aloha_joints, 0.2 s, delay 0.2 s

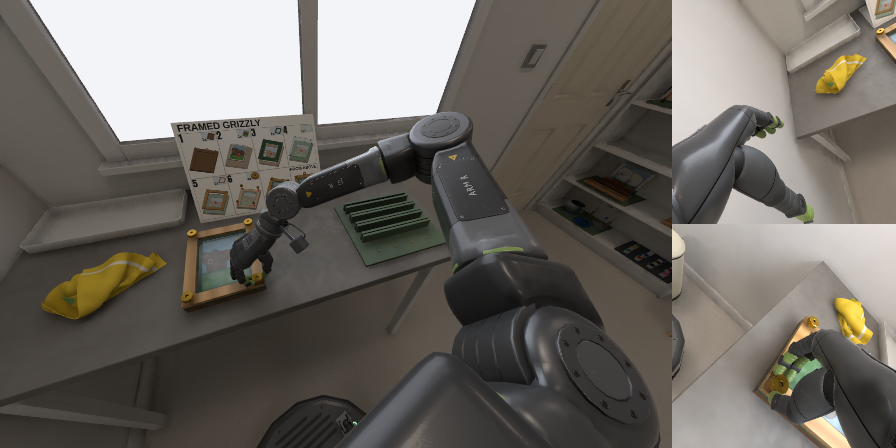R joints 106 41 -120 103 -61 34 138, 448 -90 48, 0 0 -100, 9 100 0, 19, tips 15 29 124, 23 63 125, 6 63 125, -10 43 56, -22 41 51. L joints 59 120 -19 124 114 -74 21, 298 407 348, 0 0 -100, -100 0 0, 96, tips 15 12 123, 21 -106 124, 4 -106 125, -13 -107 122, -28 -104 102. Torso joints 232. Base. Head -36 41. Camera 109 -49 542, 55 -45 -71, -59 -81 6
[1.026, 2.088, -0.337, 2.164, 1.985, -1.291, 0.373, 1.00, 0.015, 0.012, 0.123, 0.021, -0.106, 0.124, 0.004, -0.106, 0.125, -0.013, -0.107, 0.122, -0.028, -0.104, 0.102, 1.858, 0.712, -2.095, 1.805, -1.062, 0.600, 2.401, 0.19, 0.015, 0.029, 0.124, 0.023, 0.063, 0.125, 0.006, 0.063, 0.125, -0.010, 0.043, 0.056, -0.022, 0.041, 0.051, 0.232, 0.000, 0.000, 0.000, -0.630, 0.707]

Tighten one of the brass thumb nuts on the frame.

[1.026, 2.088, -0.337, 2.164, 1.985, -1.291, 0.373, 1.00, 0.015, 0.012, 0.123, 0.021, -0.106, 0.124, 0.004, -0.106, 0.125, -0.013, -0.107, 0.122, -0.028, -0.104, 0.102, 1.860, 0.712, -2.095, 1.806, -1.062, 0.600, 2.402, 0.27, 0.015, 0.025, 0.124, 0.023, 0.068, 0.125, 0.006, 0.068, 0.125, -0.011, 0.042, 0.056, -0.022, 0.041, 0.051, 0.232, 0.000, 0.000, 0.000, -0.630, 0.707]
